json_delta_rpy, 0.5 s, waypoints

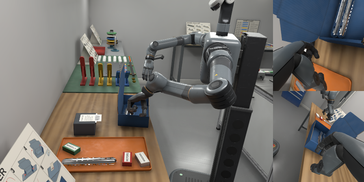R 471 -214 153, 0 14 -99, -3 99 14, 35, tips 17 21 124, 26 72 125, 6 72 124, -15 72 121. L 426 315 122, -1 36 -93, -94 30 12, 26, tips 18 -17 107, 27 -76 109, 6 -44 74, -13 -40 66. Base. Camera 173 1364 693, 22 -90 -37, -97 -26 5

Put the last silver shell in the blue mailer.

{"right": {"position": {"x": 0.1, "y": -0.1, "z": -0.1}, "rotation": {"roll": -0.1, "pitch": -0.1, "yaw": -0.1}, "thumb": {"thumb_x": 0.0, "thumb_y": 0.1, "thumb_z": 0.0}, "index": {"index_x": 0.3, "index_y": 0.7, "index_z": 0.0}, "middle": {"middle_x": 0.0, "middle_y": -0.1, "middle_z": 0.0}, "ring": {"ring_x": 0.0, "ring_y": 0.5, "ring_z": 0.1}}, "left": {"position": {"x": 57.7, "y": 190.4, "z": -12.4}, "rotation": {"roll": -0.5, "pitch": -4.0, "yaw": -30.8}, "thumb": {"thumb_x": -0.1, "thumb_y": 0.7, "thumb_z": -0.1}, "index": {"index_x": 0.3, "index_y": -0.6, "index_z": 0.2}, "middle": {"middle_x": 0.0, "middle_y": 0.2, "middle_z": 0.4}, "ring": {"ring_x": -0.2, "ring_y": 0.0, "ring_z": 0.1}}}
